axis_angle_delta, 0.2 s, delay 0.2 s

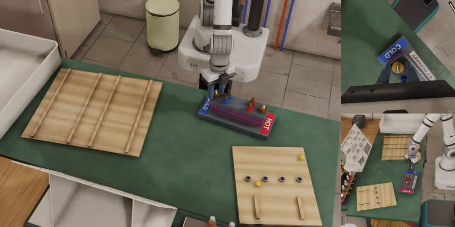R 375 98 93, 0 0 -100, -75 66 0, 36. Base. Camera 1456 284 1156, -64 -22 -74, -32 95 0

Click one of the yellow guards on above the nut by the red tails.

position: 0.3 0.8 3.2; rotation: 0.04 -0.05 1.00 0.5
base: 0.0 0.0 0.0
